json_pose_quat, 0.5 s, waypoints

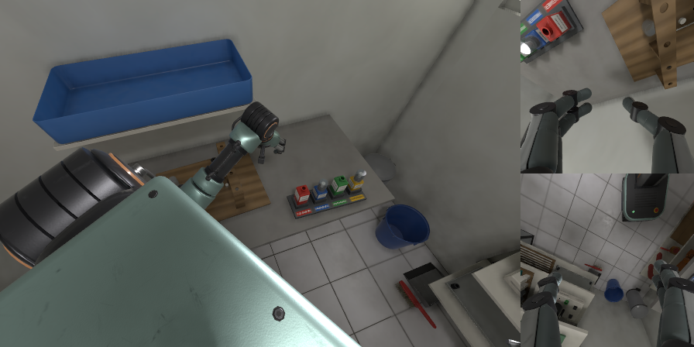R 375 -404 367, 0 0 -100, 0 100 0, 126, tips 0 -75 146, 12 74 147, -12 74 147. L 518 354 302, 41 20 -89, -46 89 -2, 43, tips 0 31 145, 12 -30 146, -12 -29 146. Base. Head 40 55. Camera 109 45 875, 44 37 -82, 64 -77 0
{"right": {"position": [0.375, -0.404, 0.367], "rotation": [0.002, 0.000, -1.000, -0.001], "gripper": 0.126, "thumb": [0.000, -0.075, 0.146], "index": [0.012, 0.074, 0.147], "middle": [-0.012, 0.074, 0.147]}, "left": {"position": [0.518, 0.354, 0.302], "rotation": [0.231, -0.234, 0.943, 0.048], "gripper": 0.043, "thumb": [0.000, 0.031, 0.145], "index": [0.012, -0.030, 0.146], "middle": [-0.012, -0.029, 0.146]}, "base": [0.000, 0.000, 0.000], "head": [0.696, 0.961]}

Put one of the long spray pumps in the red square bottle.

{"right": {"position": [0.374, -0.403, 0.369]}, "left": {"position": [0.518, 0.355, 0.302], "rotation": [0.230, -0.233, 0.943, 0.051], "gripper": 0.044}, "base": [-0.096, 0.096, 0.041], "head": [0.694, 0.961]}
